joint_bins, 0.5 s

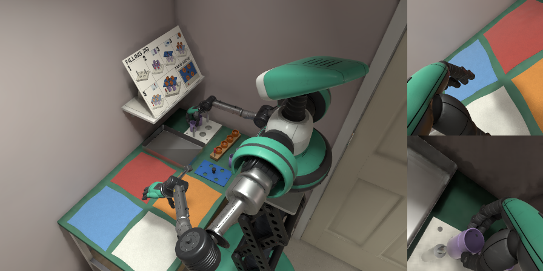R joints 28 16 -6 58 16 -48 2, 595 -313 78, 0 1 -100, 100 -8 0, 31, tips 15 23 124, 24 68 125, 6 68 125, -10 43 56, -22 42 51. L joints 29 82 -61 129 28 -51 67, 378 277 204, 0 -1 -100, -100 0 0, 96, tips 15 12 123, 21 -106 124, 4 -106 125, -13 -107 122, -28 -104 102. Torso joints 441. Base. Camera -124 797 1273, 36 -62 -70, -86 -51 1

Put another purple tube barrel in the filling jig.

128 128 128 129 128 128 128 100 127 117 129 129 136 129 128 135 129 128 128 128 128 128 128 128 128 128 128 128 128 128 255 128 128 128 128 128 128 128 128 128 128 128 128 128 128 128 128 128 128 128
